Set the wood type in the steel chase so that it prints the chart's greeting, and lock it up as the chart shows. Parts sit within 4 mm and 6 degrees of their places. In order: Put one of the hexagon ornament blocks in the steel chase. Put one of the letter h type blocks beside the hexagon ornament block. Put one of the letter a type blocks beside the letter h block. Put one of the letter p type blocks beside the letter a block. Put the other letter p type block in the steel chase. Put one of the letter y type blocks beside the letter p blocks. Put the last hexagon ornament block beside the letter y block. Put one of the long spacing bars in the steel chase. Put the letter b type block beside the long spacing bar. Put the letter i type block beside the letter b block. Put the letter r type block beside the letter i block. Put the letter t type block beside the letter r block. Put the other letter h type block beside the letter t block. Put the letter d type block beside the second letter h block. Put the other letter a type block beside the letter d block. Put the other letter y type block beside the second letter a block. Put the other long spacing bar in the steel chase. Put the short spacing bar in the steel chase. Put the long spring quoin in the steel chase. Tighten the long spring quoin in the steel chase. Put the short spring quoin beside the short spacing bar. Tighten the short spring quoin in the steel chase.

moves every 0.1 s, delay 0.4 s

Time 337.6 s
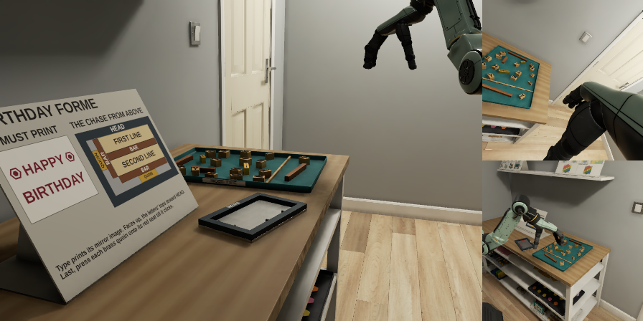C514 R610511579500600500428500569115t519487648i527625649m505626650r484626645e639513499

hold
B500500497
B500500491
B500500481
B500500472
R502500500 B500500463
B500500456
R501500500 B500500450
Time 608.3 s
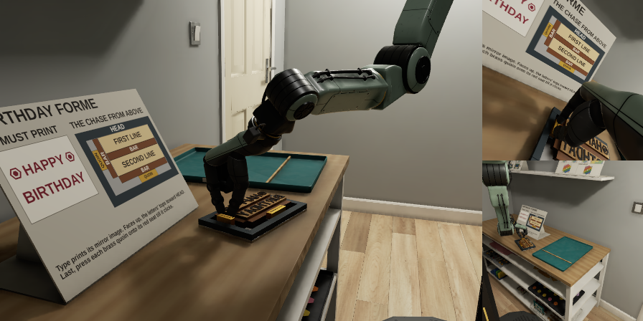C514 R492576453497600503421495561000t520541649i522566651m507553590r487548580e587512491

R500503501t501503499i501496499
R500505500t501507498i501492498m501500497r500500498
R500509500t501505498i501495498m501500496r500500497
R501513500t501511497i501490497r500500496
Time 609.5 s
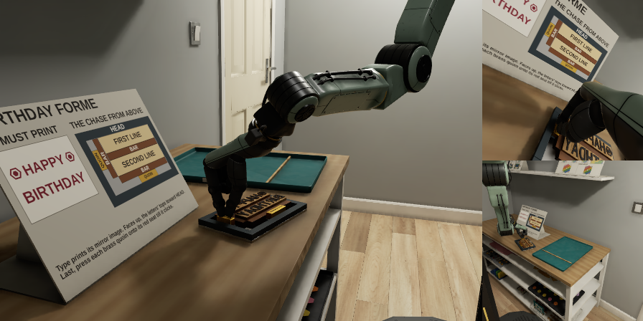C514 R492577453496600501420496560000t516550647i522562650m508553582r487548574e587511491

R501518504r500501498
R501513504r500502499
R501506503
R500501503
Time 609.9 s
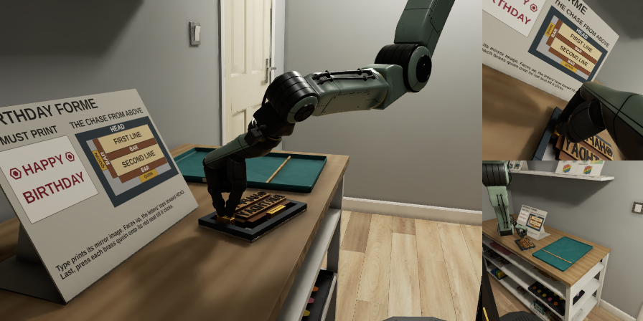C514 R492577453496600501420496560000t516549648i522562650m508553578r487550569e587511491

R500498502
R500497501
hold
hold
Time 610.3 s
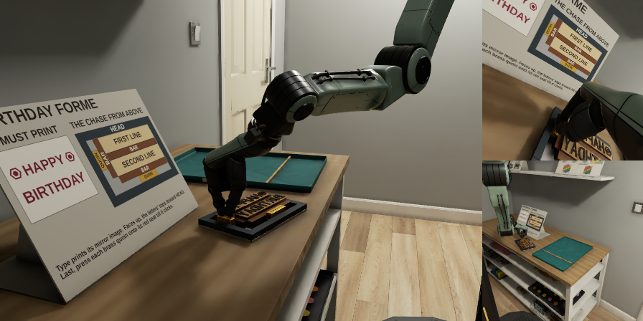C514 R492577453497600501420497560000t518549648i523562650m508554576r487552568e587512492

hold
R500500500
Rt502507498i501493498m500500501r500499500
Rt502494500i499507501m500499506r500498505
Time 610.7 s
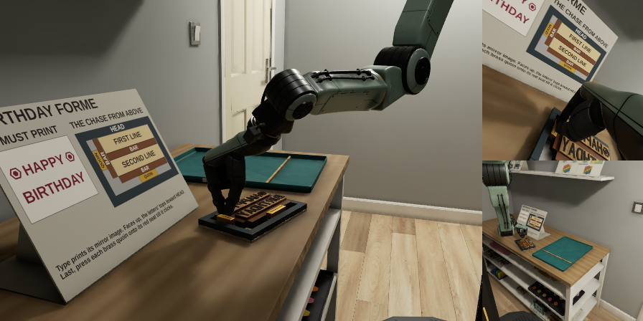C514 R492576454497600502420496560000t518549648i523562650m508554576r487552568e587512492

Rt501479501i497521501m500499510r500497509
Rt501477500i497526500m500501509r500500508
Rt500481500i498518499m500500507r500499507
Rt500491499i499511498m500499504r500499504
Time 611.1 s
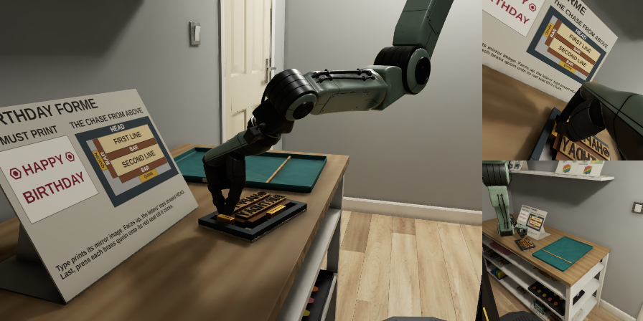C514 R492576454497600502420496560000t518549648i523562650m508554576r487551568e587512492

Rt500497500m499499503
hold
hold
hold
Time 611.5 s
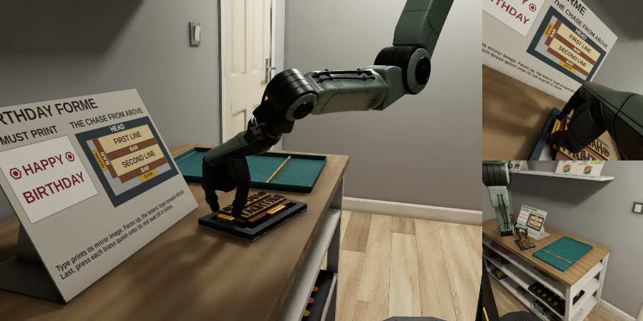C514 R492576454497600502420496560025t519526649i520585651m508553587r487549578e587512492

R500501500
R500502499499500499500
R500505499
R500508499500500499500
R500508499500500499500
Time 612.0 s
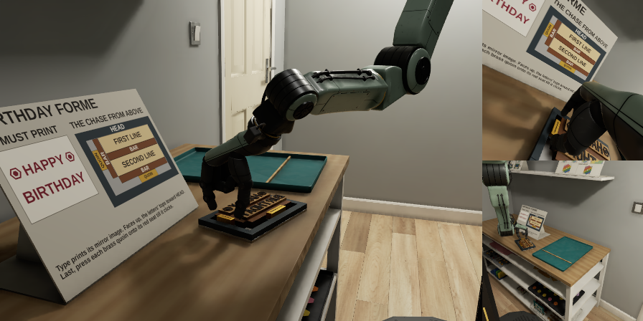C514 R492576454497600502420496560028t519524649i520589650m508553589r487548580e587512492

R500506500t501501500
R500504501
hold
R500500500
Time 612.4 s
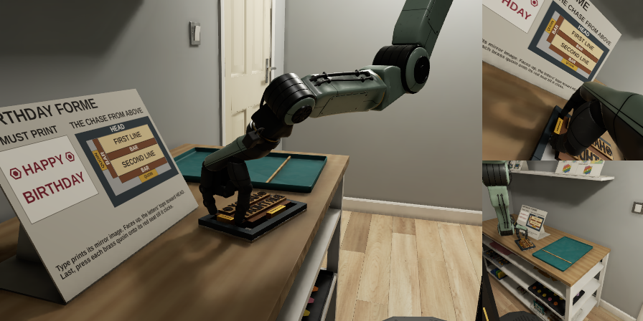C514 R492579453498600502420498560028t519524649i520589650m508553589r487548580e586511491

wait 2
Rt500504500i500499501
Rt500505500i500497501
Ri500496500
Rt499504500i500493500
Rt499499500i500493500
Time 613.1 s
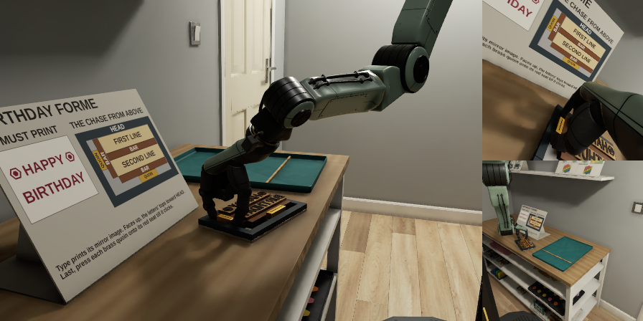C514 R492580453498600501420498560027t520525649i520588650m508553589r487548580e586511491

Rt500499500
Rt500501500
Rt501509498i502490497m500500499r500500499
Rt501518496i502483495m501500496r500500496
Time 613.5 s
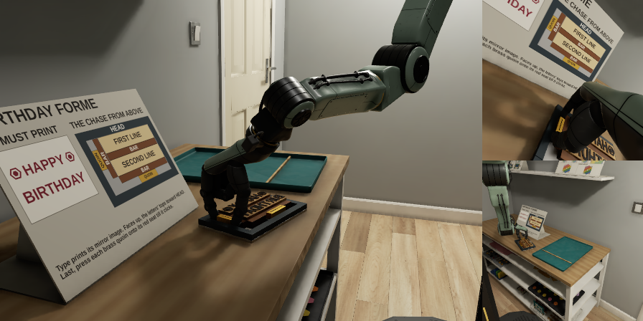C514 R492580453498600501420498560019t519529649i520582651m507553589r487548580e586511491

Rt502523494i504478493
Rm500500496r500500496
R500498500m500500496r500500497
R500497500i503478493m500500496r500500497
R500496499m500500496r500500497
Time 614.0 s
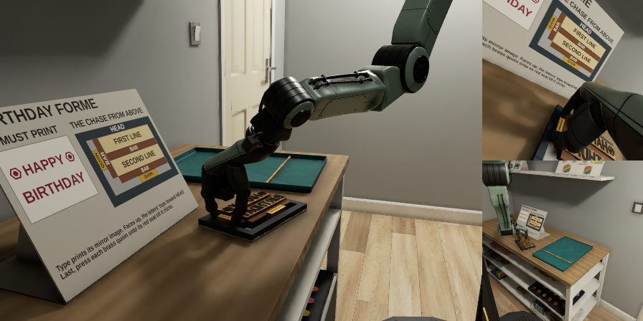C514 R492580453498600501420498560017t520530649i520580650m508553587r487548577e586511491

Rm500500496r500501497
R500496500
Rm500500497r500501497
Rm500501497
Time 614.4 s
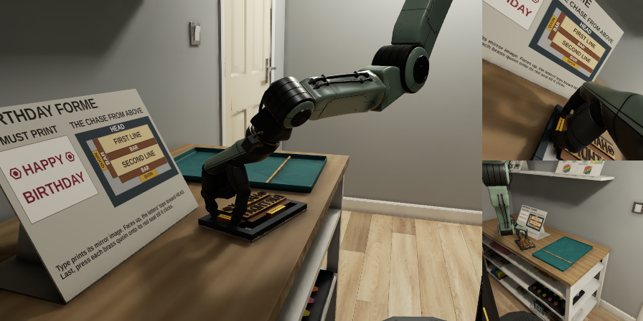C514 R492580453499600502420498560017t520531649i521580650m508553582r487548573e586511491

hold
R500493500t501511497i501489497m500500499
R500489500t500501500i501500500m500499502r500500501
R500480501t500499500i500501500
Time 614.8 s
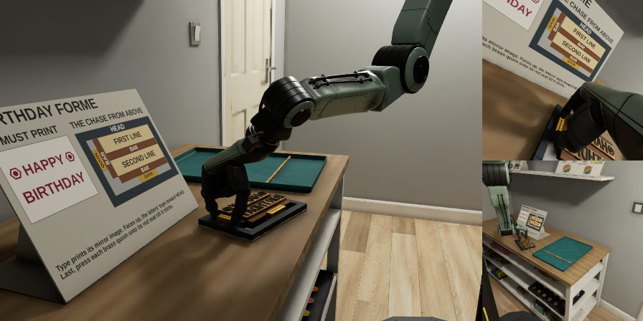C514 R492580453499600502420498560017t520531649i521580650m508553577r487550569e586511491

R502475503r500500502
R501472508t500494500i499507500m500500506r500499505
R499469515t500492500i499509500m500500507r500499507
R499467522501500500500t500490500i499511500m500500507r500499507
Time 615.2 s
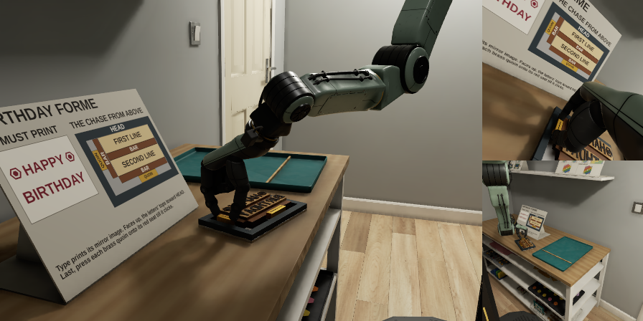C514 R492575453498600501420498560014t520533648i522578650m508553578r487550569e587512492

R499464529t500489500i499511500m500500506r500500505
R498463532501500500500t499489500i499511500r500500503
R498465533501500501500t500491500i500509500
R498473528m500500501
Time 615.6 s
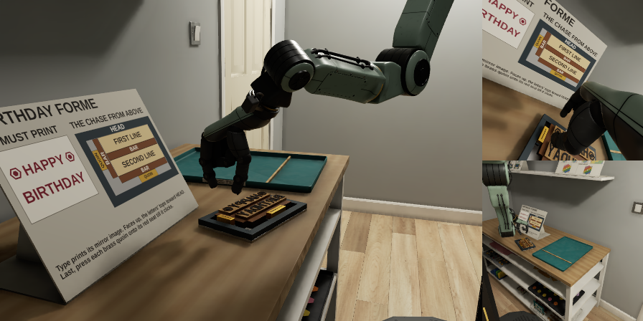C514 R492563458498600501420498560025t520525648i520587650m508553584r487549575e588513494

R499482519i500502500
R499491511t500499500
hold
hold
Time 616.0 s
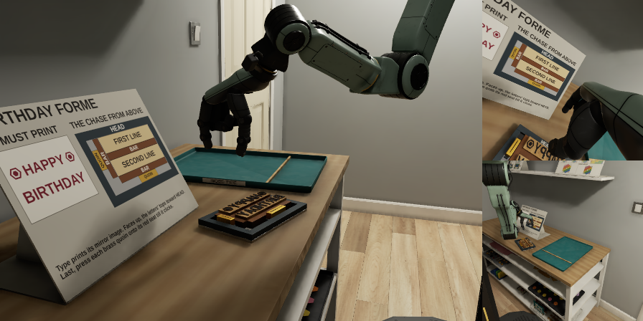C514 R491547472496600502420496560044t519513649i520599650m508552589r487548579e590515500

hold
hold
hold
hold
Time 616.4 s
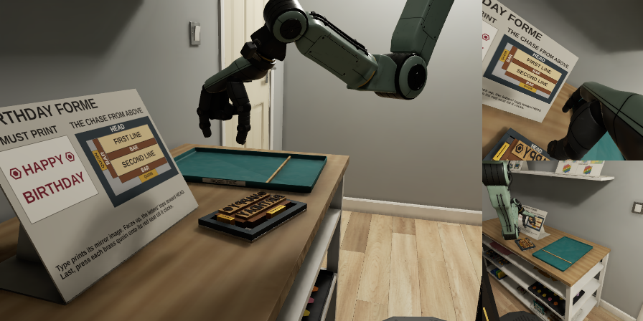C514 R491543476497600502420496560046t520511649i520600650m508552589r487548579e590516502

hold
hold
hold
hold
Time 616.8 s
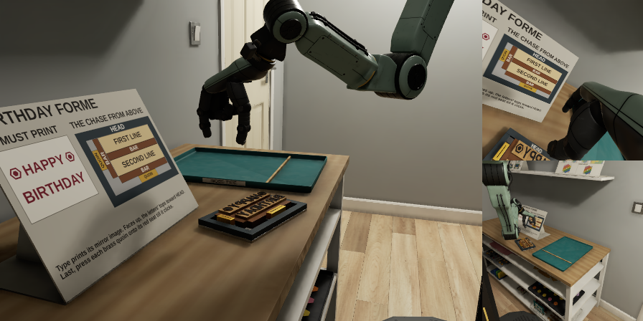C514 R491544476497600502420496560046t520511649i520600650m508552589r487548579e589516502

hold
hold
hold
hold
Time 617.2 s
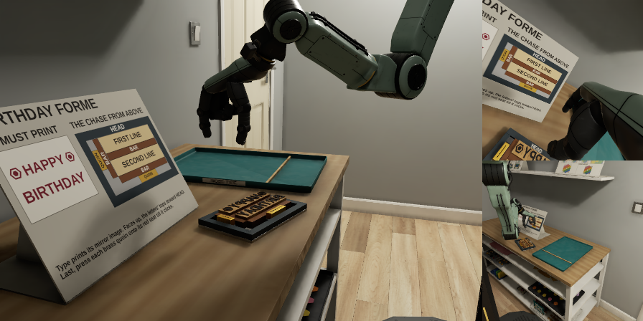C514 R491544476497600502420496560046t520511649i520600650m508552589r487548579e589516502

done
